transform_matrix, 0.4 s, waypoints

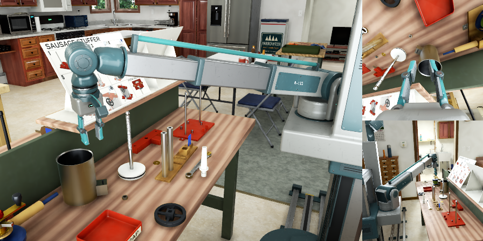R 610 684 254, 10 -12 -99, 41 91 -7, 30. Base. Camera 51 1263 603, 40 -84 -37, -90 -43 0
matrix: -0.906 0.411 0.102 0.610 0.398 0.909 -0.125 0.684 -0.144 -0.073 -0.987 0.254; gripper: 0.030
base: 0.000 0.000 0.000

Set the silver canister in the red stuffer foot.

matrix: -0.604 0.766 0.219 0.665 0.721 0.642 -0.261 0.639 -0.340 0.000 -0.940 0.186
